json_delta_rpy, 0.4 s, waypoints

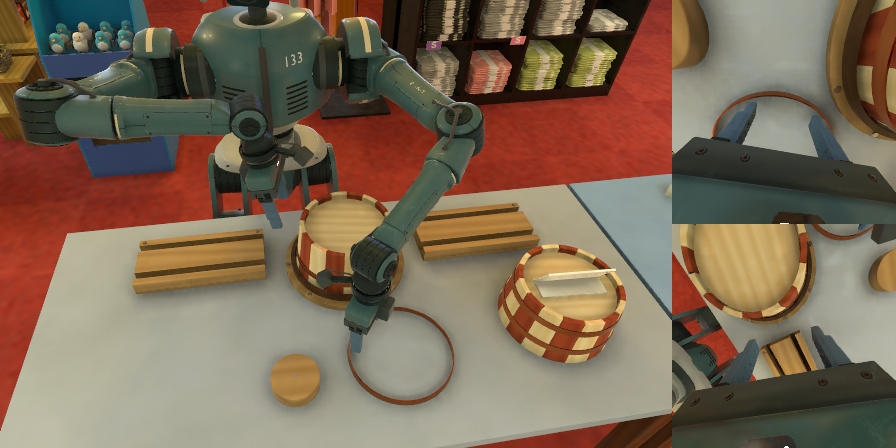R 339 1 196, 2 18 -98, 97 -23 -2, 74. L 536 143 30, 0 -1 -100, -80 60 0, 74. Base. Camera 1036 -8 830, -70 12 -70, 16 99 1

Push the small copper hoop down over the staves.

{"right": {"position": {"x": 117.6, "y": 45.2, "z": -24.4}, "rotation": {"roll": 0.0, "pitch": -0.1, "yaw": -0.6}}, "left": {"position": {"x": 22.9, "y": 62.3, "z": 16.7}, "rotation": {"roll": -2.9, "pitch": 1.9, "yaw": 9.2}}}
